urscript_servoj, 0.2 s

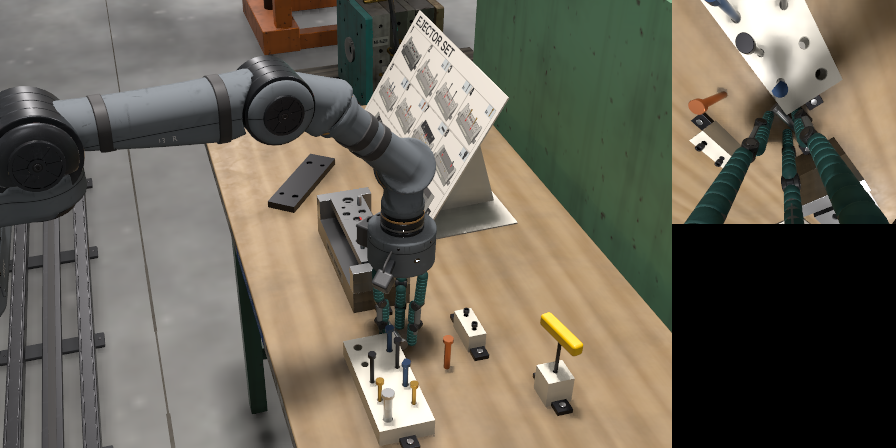R joints 0 -10 85 51 -14 52 -102, 683 77 17, -1 0 -100, -99 -14 1, 33. Torso joints 938. Base. Camera 336 -968 966, 19 80 -56, 97 -25 -2
servoj([0.0016, -0.1682, 1.4853, 0.8875, -0.2446, 0.9123, -1.7815])
rq_move(189)
set_torso([0.938])
set_base([0.000, 0.000, 0.0000])

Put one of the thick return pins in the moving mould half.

servoj([0.0018, -0.1681, 1.4857, 0.8865, -0.2446, 0.9130, -1.7821])
rq_move(255)
